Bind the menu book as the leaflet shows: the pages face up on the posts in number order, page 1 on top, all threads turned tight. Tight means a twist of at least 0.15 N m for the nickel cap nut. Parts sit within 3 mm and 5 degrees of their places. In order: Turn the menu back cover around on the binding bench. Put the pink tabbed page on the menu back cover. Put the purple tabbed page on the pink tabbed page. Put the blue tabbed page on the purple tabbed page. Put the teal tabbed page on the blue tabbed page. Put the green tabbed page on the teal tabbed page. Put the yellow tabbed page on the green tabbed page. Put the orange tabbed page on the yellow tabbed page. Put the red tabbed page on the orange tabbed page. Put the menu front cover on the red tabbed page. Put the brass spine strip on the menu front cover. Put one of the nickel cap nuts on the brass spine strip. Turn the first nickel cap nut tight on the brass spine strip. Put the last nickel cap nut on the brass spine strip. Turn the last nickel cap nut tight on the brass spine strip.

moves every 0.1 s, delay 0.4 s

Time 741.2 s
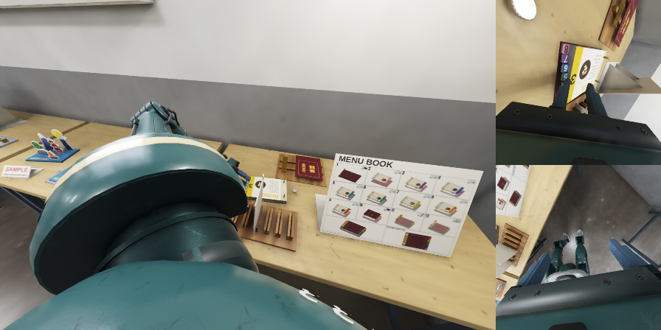C541 R599540235500600500551500414110e595497161 L498639386581558487557418490030e440548349 E559540

L511449481520543487500
L509450479521545486500
L506452476521544486500
L503455474521544486500
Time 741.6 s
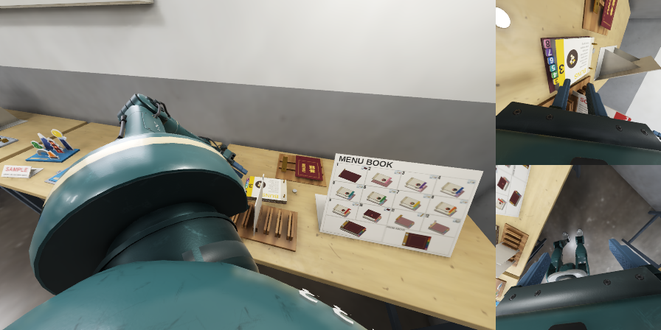C541 R599540235500600500551500414110e595497161 L498623384579554471543418462030e436542348 E559540

L499458472521544485500
L495462470521544485497
L490470469521543486500
L486478469522542487500e487496492
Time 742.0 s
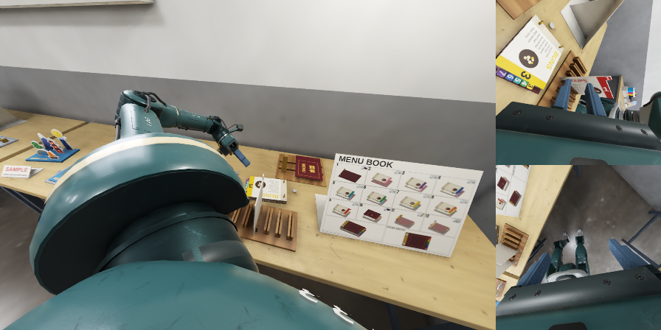C541 R599540235500600500551500414110e595497161 L501602374560555442490433427027e435540347 E559540

L482488473524541488500
L481496477526539489500
L479504481527538491500
L479510485529537492500
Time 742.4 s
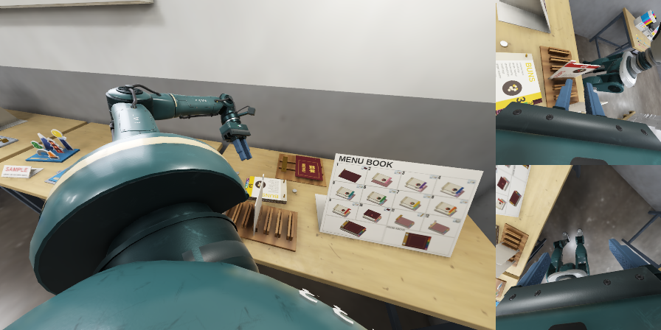C541 R599540235500600500551500414110e595497161 L498588361530566432433464435024e431538344 E559540

L478515489531535493500
L478518492532532495500e471492467
L480518494528526496500
L485515496522519497500
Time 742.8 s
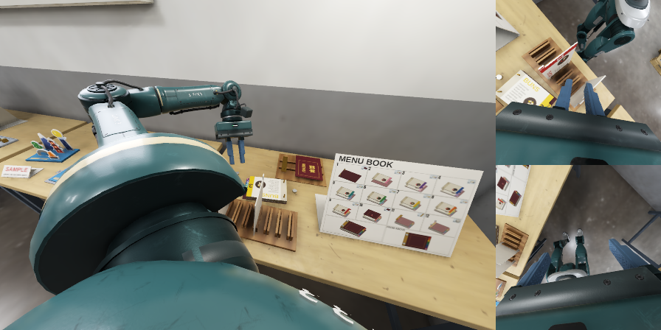C541 R599540235500600500551500414110e595497161 L489587352506588452403494477024e422534337 E559540

L492508498512510499500
L498502499504503500500
hold
hold
